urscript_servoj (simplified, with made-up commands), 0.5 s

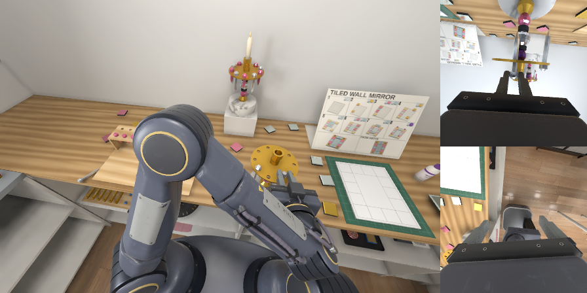R joints -3 -32 -27 88 -35 110 41, 117 -485 1192, 0 0 -100, -98 -21 0, 110. L joints -56 46 33 112 -96 94 -50, 324 -147 1083, 95 -1 -30, 0 100 0, 19. Torso joints 493. Base. Head 8 49. Camera 48 9 1504, 65 9 -75, 14 -99 0
right: servoj([-0.0516, -0.5592, -0.4636, 1.5280, -0.6089, 1.9177, 0.7218])
right: rq_move(0)
left: servoj([-0.9762, 0.7998, 0.5837, 1.9498, -1.6779, 1.6469, -0.8669])
left: rq_move(210)
set_torso([0.493])
set_base([0.000, 0.000, 0.0000])
set_head([0.1408, 0.8546])

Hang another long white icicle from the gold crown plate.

right: servoj([-0.0513, -0.5599, -0.4630, 1.5299, -0.6088, 1.9169, 0.7227])
left: servoj([-0.9724, 0.8329, 0.5813, 1.9671, -1.6938, 1.6532, -0.8232])
left: rq_move(221)
set_base([0.000, 0.000, 0.0001])
